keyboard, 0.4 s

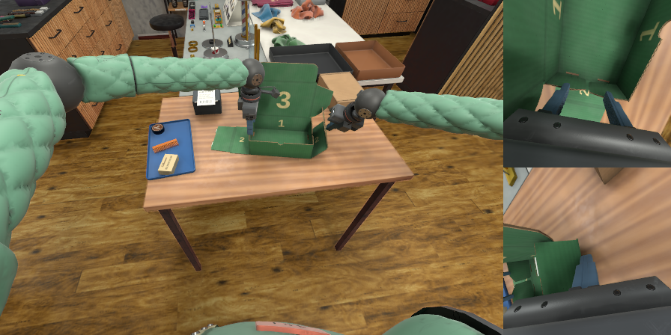R 297 590 688, -26 84 48, 93 35 -11, 0. L -3 587 695, 0 100 0, -12 0 -99, 63. Head -5 50. Camera 668, 0 77 64, 100 0 0

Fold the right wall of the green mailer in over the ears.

R> a31 r12 i10 e4 j8 z37 L> z2
